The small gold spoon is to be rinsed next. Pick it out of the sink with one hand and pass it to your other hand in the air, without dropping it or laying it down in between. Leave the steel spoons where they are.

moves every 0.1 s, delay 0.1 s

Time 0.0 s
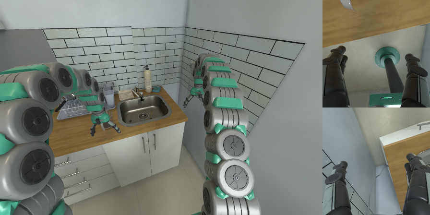C536 R565631439500600500400500492126t500425646i512574647m488574647e559547377 L421638378500600500600500508126t500575645i512426647m488426647e428532327

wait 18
R498501501 Lt500499500i500501500m500501500
R489505504501498501500t500506500i500494500m500494500 Lt500494500i500506500m500506500
R477509508502495502500t500512500i500489500m500489500 Lt500488500i500512500m500512500
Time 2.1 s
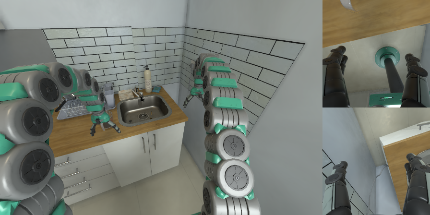C536 R565631439500600500400500492126t500425646i512574647m488574647e559547378 L421638378500600500600500508126t500575645i512426647m488426647e428532327

R464513512503493502500t500511500i500489500m500489500 Lt500488500i500512500m500512500
R455516515504491503500t500510499i500490499m500490499 Lt500490500i500511500m500511500
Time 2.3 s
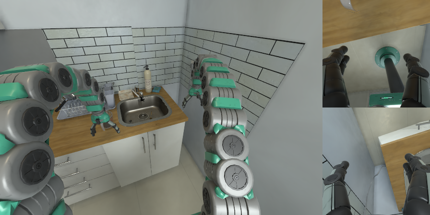C536 R559634441498600501401498487115t500434646i512565647m488565647e555549379 L421638378500600500600500508115t500566646i512435647m488435647e428532327

R450517517505490503500t500507500i500489500m500489500 Lt500493500i500511500m500511500
R449517518506490503500t500506500i500489500m500489500 Lt500495500i500511500m500511500
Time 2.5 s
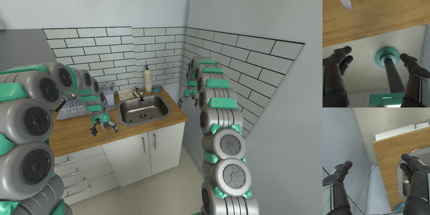C536 R549637444496600504402497481103t500439646i512559647m488559647e549551381 L421638378500600500600500508103t500561646i512441647m488441647e428532327

R449518518506490503500t500505500i500488500m500488500 Lt500495500i500511500m500511500
R450519518506490504500t500506500i500489499m500489499 Lt500494500i500511498m500511498
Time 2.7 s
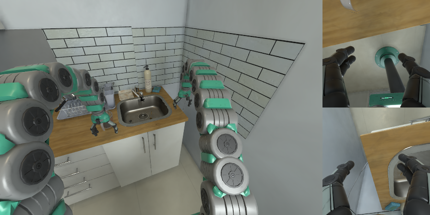C536 R538641448494600507404496474093t500443646i512553647m488553647e543555383 L421638378500600500600500508092t500557646i512448647m488448647e428532327

R450520518506490503500t500507500i500489494m500489494 Lt500493499i500511493m500511493
R451522518506490503500t500508499i500488488m500488488 Lt500492499i500512488m500512488
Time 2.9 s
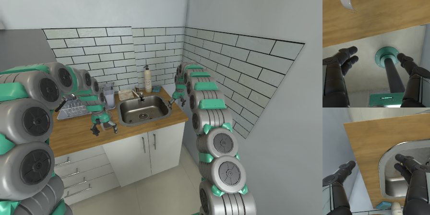C536 R531644451492599509405495468085t500445646i512547647m488547647e541556384 L421638378500600500600500508085t500555646i512453647m488453647e428532327

R453526518507490503500t500509498i500487485m500487485 Lt500491498i500512486m500512486
R453529519507490503500t500509495i500489489m500489489 Lt500491495i500511490m500511490
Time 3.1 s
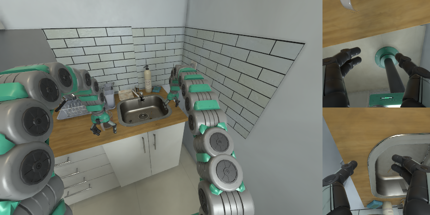C536 R520648455490599512408495461073t500449646i512539641m488539641e535561386 L421638378500600500600500508072t500550645i512461641m488461641e428532327

R455530519507490503500t500509492i500490495m500490495 Lt500491492i500511495m500511495
R456532519507490503500t500510488i500490498m500490498 Lt500490488i500508498m500508498
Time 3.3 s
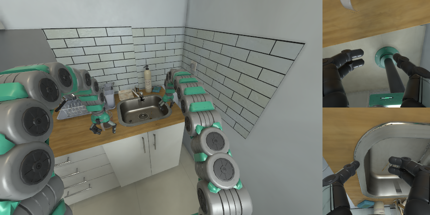C536 R508656460486598516412495453056t500457643i512530631m488530631e528570390 L421638378500600500600500508056t500543642i512470632m488470632e428532327

R459533520507491503500t500512488i500489499m500489499 Lt500488488i500504499m500504499
R460534520507491503500t500510492i500495500m500495500 Lt500490492i500503500m500503500
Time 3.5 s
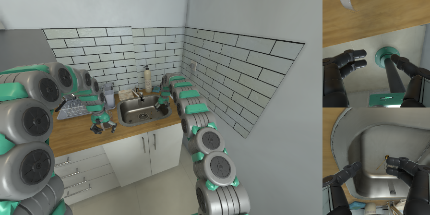C536 R499662464483597519416496447043t500464635i512524631m488524631e523577393 L421638378500600500600500508044t500536635i512475631m488475631e428532327

R461539518507491503500t500507496i500495500m500495500 Lt500493496
R463538518507491503500t500506499i500498500m500498500 Lt500494499
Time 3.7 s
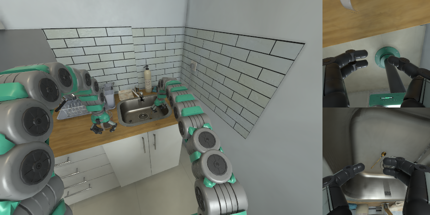C536 R491670468480596521419496441033t500470630i512520631m488520631e520586395 L421638378500600500600500508036t500530630i512476631m488476631e428532327

R468538518507492503500t500505500 Lt500505504i500501500m500501500
R473535516506494502500t500508500 Lt500497501
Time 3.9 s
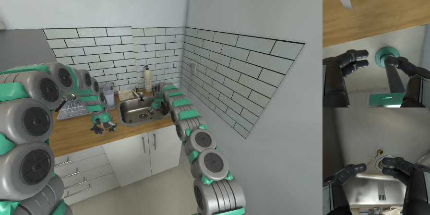C536 R484678471478595523423497436028t500474629i512519631m488519631e517595398 L421638378500600500600500508033t500527629i512477631m488477631e428532327

R481529512505496502500t500506500
R488522507t500501500 Lt500495498
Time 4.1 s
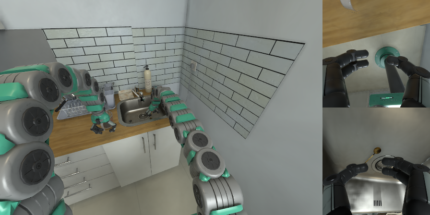C536 R478685475476594525426499433024t500478629i512519630m488519630e514604399 L421638378500600500600500508034t500528631i512477631m488477631e428532327

R495513504503499501500t500502499i500497499m500497499
Rt500501500i500499500m500499500
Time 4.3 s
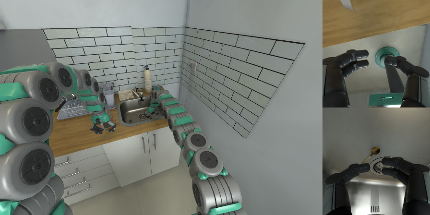C536 R477689476475593526427499432023t500479629i512518630m488518630e514607400 L421638378500600500600500508031t500525630i512477631m488477631e428532327

Rt500503499i500498499m500498499
R500499501t500501501i500501501m500501501
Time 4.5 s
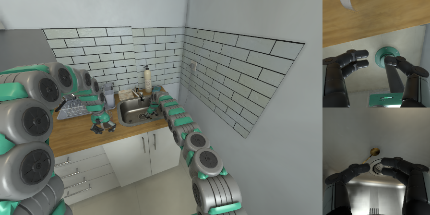C536 R476690476474593527427500432020t500480629i512517630m488517630e514606400 L421638378500600500600500508030t500525630i512477631m488477631e428532327

hold
R503503504
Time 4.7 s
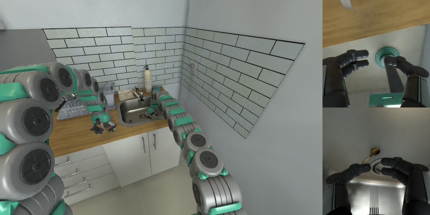C536 R476689476474593528427500432019t500481629i512517630m488517630e514606400 L421638378500600500600500508030t500525630i512477631m488477631e428532327

R506505506
R508508508
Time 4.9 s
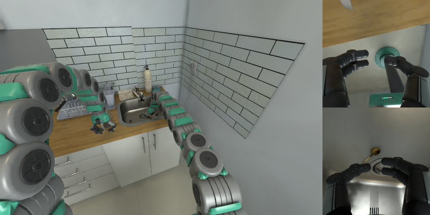C536 R477690477474593528427500432020t500481630i512518631m488518631e515609400 L421638378500600500600500508030t500525630i512477631m488477631e428532327

R507510508
R505512506
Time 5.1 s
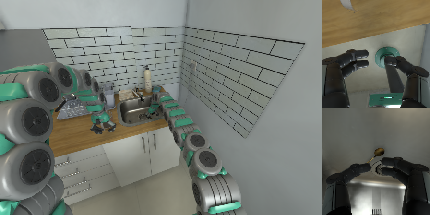C536 R479692479474593527427500432020t500481630i512518631m488518631e516612401 L421638378500600500600500508030t500525630i512477631m488477631e428532327

R503510504500501500500
R501508502
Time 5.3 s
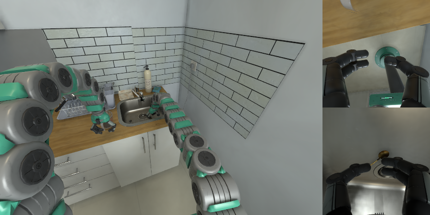C536 R480694480474593527427500432020t500481630i512518631m488518631e516616402 L421638378500600500600500508030t500525630i512477631m488477631e428532327

R501506501
hold
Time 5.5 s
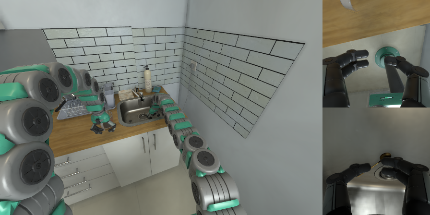C536 R480696480475593527426500432020t500481630i512518631m488518631e516617402 L421638378500600500600500508030t500525630i512477631m488477631e428532327

hold
R500501500
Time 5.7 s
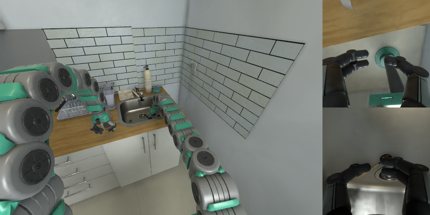C536 R480696480475593527426500432020t500481630i512518631m488518631e516617402 L421638378500600500600500508030t500525630i512477631m488477631e428532327

hold
R500501499500499500500
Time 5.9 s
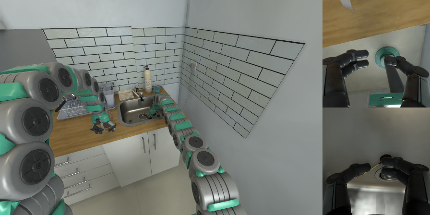C536 R480696480475593527426500432020t500481630i512518630m488518631e516617402 L421638378500600500600500508030t500525630i512477631m488477631e428532327

R501501496499498499500
R502501492498496498500
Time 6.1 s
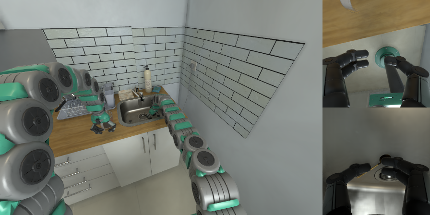C536 R480696479475593527427500431020t500481630i512518631m488518631e517617402 L421638378500600500600500508030t500525630i512477631m488477631e428532327

R503501486497492496500
R504501480495490495500i500501500
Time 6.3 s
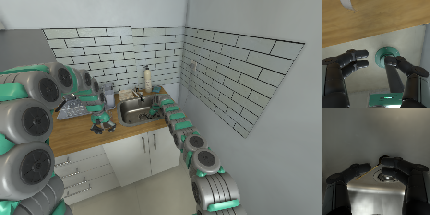C536 R481696477476594524431500428020t500481630i512517631m488518631e517615402 L421638378500600500600500508030t500525630i512477631m488477631e428532327

R504501476494488494500
R505501475494487493500
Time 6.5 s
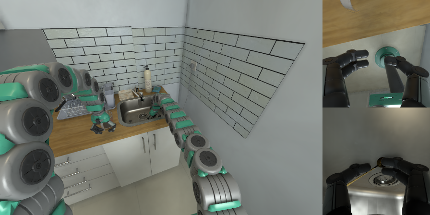C536 R481697473477595520435500424020t500481630i512518630m488518631e517614402 L421638378500600500600500508030t500525630i512477631m488477631e428532327

R505501476495487493500
R504501478495489494500
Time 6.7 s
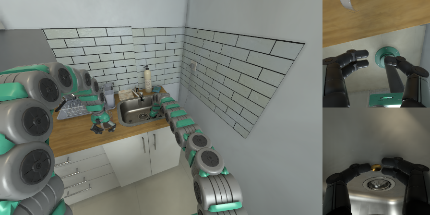C536 R483697468481597514443501418020t500481630i512518631m488518631e517611401 L421638378500600500600500508030t500525630i512477631m488477631e428532327

R503500483496491495500
R502498488497494496500
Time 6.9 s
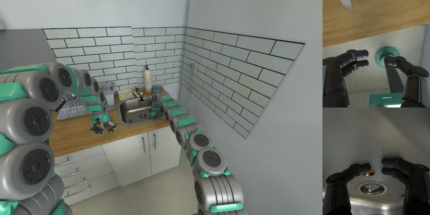C536 R483697463483598510449500414020t500481630i512518631m488518631e516609400 L421638378500600500600500508030t500525630i512477631m488477631e428532327

R501492494498498498500
R500487499498503499500
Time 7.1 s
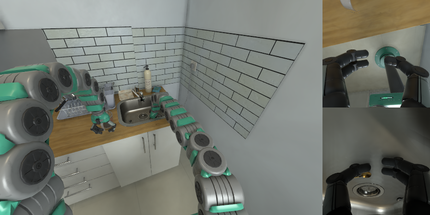C536 R484696461486599508452500412020t500481630i512518631m488518631e515607399 L421638378500600500600500508030t500525630i512477631m488477631e428532327

R499487503498510500500
R499492504498515501500
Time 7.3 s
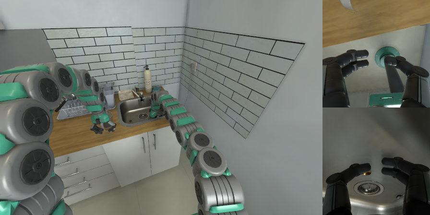C536 R484693461486599507449499414020t500481630i512518631m488518631e515606399 L421638378500600500600500508030t500525630i512477631m488477631e428532327

R500496503498517501500
R500499503497518501500
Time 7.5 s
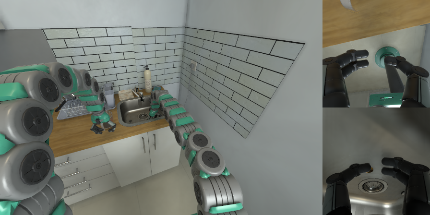C536 R484692462486599508437497423020t500481630i512518631m488518631e514605399 L421638378500600500600500508030t500525630i512477631m488477631e428532327

R499500503497518500500
R500501503498518500500
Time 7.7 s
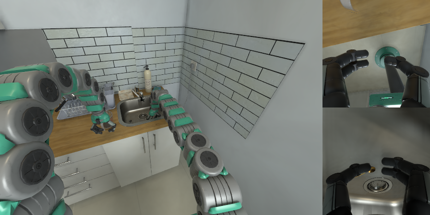C536 R483692462486599507429495429020t500481630i512518631m488518631e514606400 L421638378500600500600500508030t500525630i512477631m488477631e428532327

R500499504499518501500
R500498503498518501500
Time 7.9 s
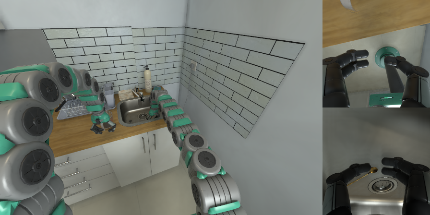C536 R484692463487599508421495439020t500481630i512518631m488518631e513607400 L421638378500600500600500508030t500525630i512477631m488477631e428532327

R500498502498518501500
R500497502499518501500
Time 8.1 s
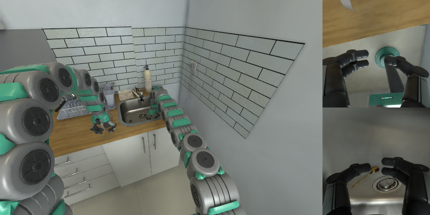C536 R484692463487599507414493450020t500481630i512518631m488518631e512607400 L421638378500600500600500508030t500525630i512477631m488477631e428532327

R500497500499518501500
R501496500499518501500
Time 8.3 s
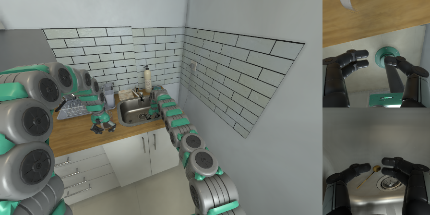C536 R484691464488599508408492462020t500481630i512518631m488518631e511606400 L421638378500600500600500508030t500525630i512477631m488477631e428532327

R501496499498516501500
R501498498498514501500
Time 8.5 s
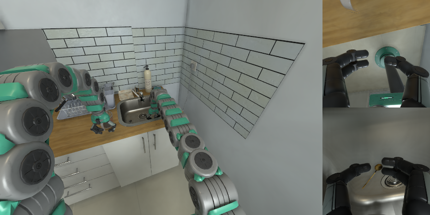C536 R484690464488599509403490477020t500481630i512518631m488518631e510604399 L421638378500600500600500508030t500525630i512477631m488477631e428532327

R502500498499511501500
R501501499499508500500
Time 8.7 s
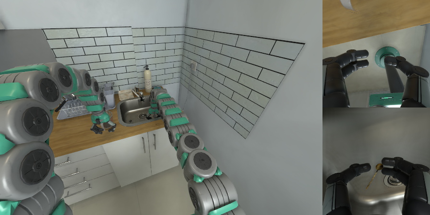C536 R484690464488599509402489483020t500481630i512518631m488518631e510604399 L421638378500600500600500508030t500525630i512477631m488477631e428532327

R501501500500505500500
R500501500500502500500
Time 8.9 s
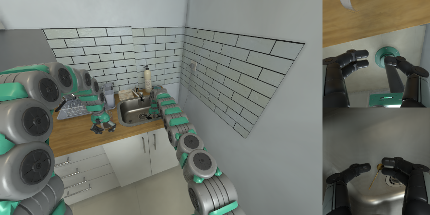C536 R484690464488599510401489489020t500481630i512518631m488518631e510603398 L421638378500600500600500508030t500525630i512477631m488477631e428532327

hold
hold
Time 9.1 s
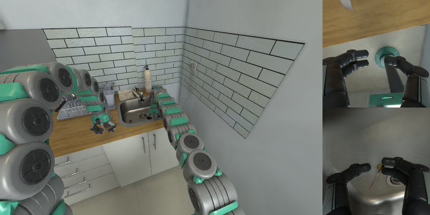C536 R484690463488599510401489490020t500481630i512518631m488518631e510603398 L421638378500600500600500508030t500525630i512477631m488477631e428532327

R499501504502496499500
R498502508504493499500
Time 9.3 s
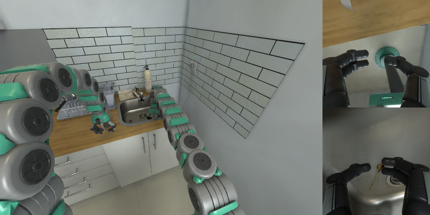C536 R484690464488599510401490487020t500481630i512518631m488518631e510603398 L421638378500600500600500508030t500525630i512477631m488477631e428532327

R497503511507489499500
R498504514509487499500
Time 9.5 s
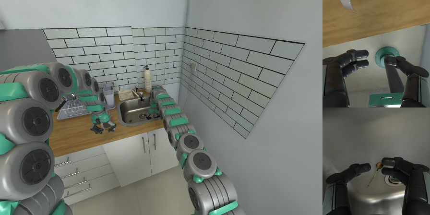C536 R484691465489599512402491483020t500481630i512518631m488518631e509604399 L421638378500600500600500508030t500525630i512477631m488477631e428532327

R497504516509486498500
R496504515509485498500
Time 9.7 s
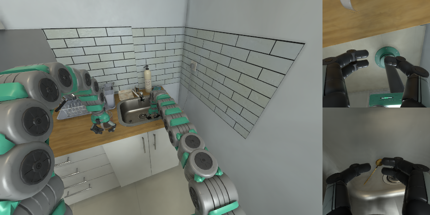C536 R483691469488598517404493472020t500481630i512518631m488518631e510604399 L421638378500600500600500508030t500525630i512477631m488477631e428532327

R496504515509486499500
R497504513508488499500
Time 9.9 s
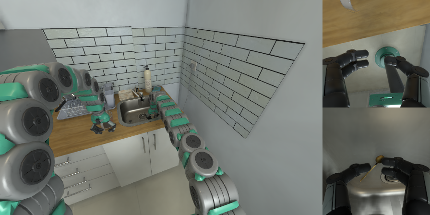C536 R482693473487596523409498460020t500481630i512518631m488518631e510607399 L421638378500600500600500508030t500525630i512477631m488477631e428532327

R498507508506492500500
R499510504
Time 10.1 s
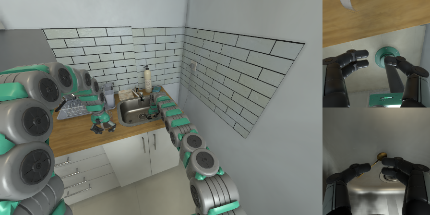C536 R482693475487596525411500454020t500481630i512518631m488518631e510608399 L421638378500600500600500508030t500525630i512477631m488477631e428532327

R500510502
R500507501501500500500
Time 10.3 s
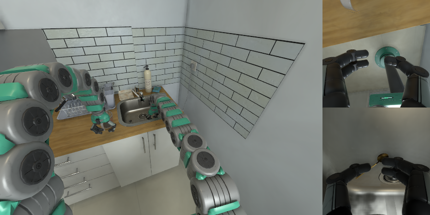C536 R482696475486595527412500453020t500481630i512518631m488518631e511609399 L421638378500600500600500508030t500525630i512477631m488477631e428532327

R500504500
Ri500500501
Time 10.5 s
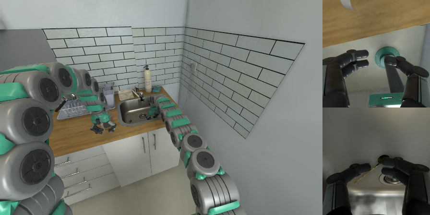C536 R482697475486595527412500453020t500481630i512518630m488518631e511610399 L421638378500600500600500508030t500525630i512477631m488477631e428532327

hold
Ri500501502
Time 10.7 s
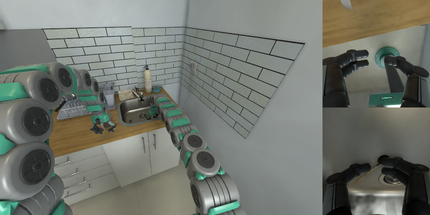C536 R482697475486595527412500453020t500481630i512517629m488518631e511610399 L421638378500600500600500508030t500525630i512477631m488477631e428532327

hold
Ri500502503
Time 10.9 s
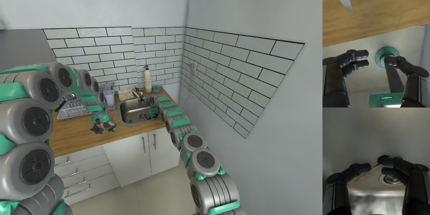C536 R482697475486595527412500453020t500481630i512517629m488518631e511610399 L421638378500600500600500508030t500525630i512477631m488477631e428532327

hold
hold
